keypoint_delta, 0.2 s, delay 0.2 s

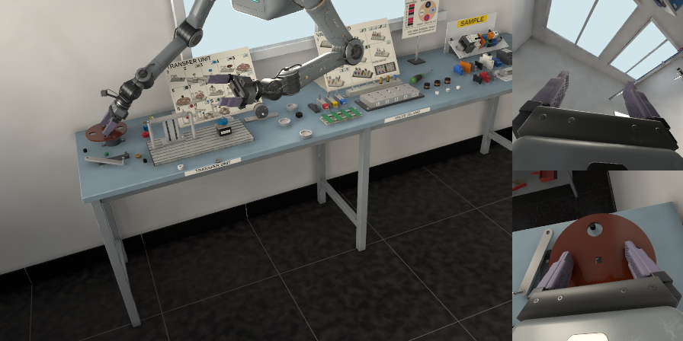R -755 963 1912, -68 69 -25, -35 -1 94, 89. L -182 630 1451, -82 -28 -50, 37 40 -84, 94. Base. Camera 1871, -5 55 84, 100 9 0

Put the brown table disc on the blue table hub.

R475430465490488501492489481 L500500500 B500500500
